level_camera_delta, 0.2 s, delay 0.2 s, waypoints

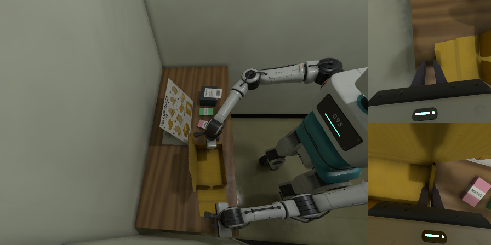R 28 1039 417, -13 99 -1, -1 1 100, 9. L 35 1041 24, -26 97 -3, -2 3 100, 24. Base. Camera 1061, -9 86 50, 99 11 0

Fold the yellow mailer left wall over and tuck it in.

R501514504501500500495 L495508500500500501500 B500500500
